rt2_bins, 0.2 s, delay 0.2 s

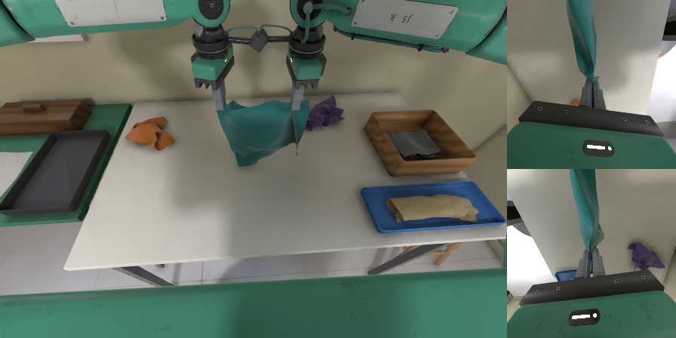R 569 -129 251, 0 0 -100, 100 3 0, 6. L 571 54 255, 0 -1 -100, -95 32 -1, 2. Head -3 53. Camera 130 -4 572, 60 -3 -80, -5 -100 0

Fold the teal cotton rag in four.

0 128 128 128 128 128 128 241 128 128 128 128 128 128 248 128 128
